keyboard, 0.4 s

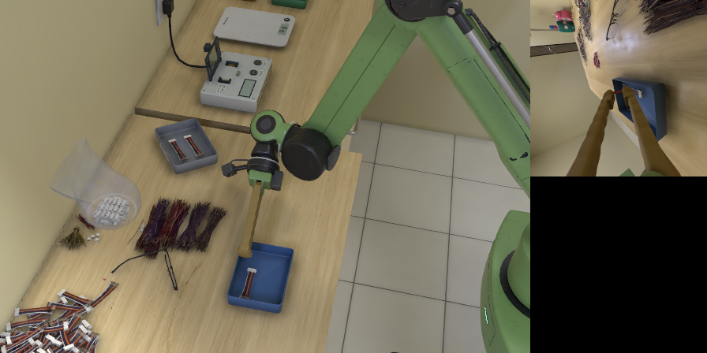R -1 1124 962, -19 49 -85, 8 87 48, 16. Camera 1189, 2 69 72, 100 -3 0

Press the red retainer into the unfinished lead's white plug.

> d3 s1 k4 e8 l14 x2
